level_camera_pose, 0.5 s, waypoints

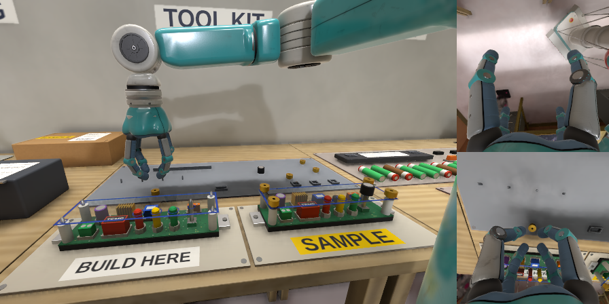R -150 148 355, 0 100 0, 85 0 -53, 29, tips 0 -24 123, 19 0 122, 0 19 123, -19 0 122. L -446 -90 -215, 0 100 0, 70 0 72, 126, tips 0 73 123, 73 0 123, 0 -73 123, -73 0 123. Base. Head -46 17. Camera 1058, 0 29 96, 100 0 0
R462537339500600500585500447029t500500500i500500500m500500500r500500500 L389478196500600500570500572126t500500500i500500500m500500500r500500500 B500500500 E500500

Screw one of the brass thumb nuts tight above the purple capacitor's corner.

R462539339500600500585500447025t500504500i499500500m500499500r502500500
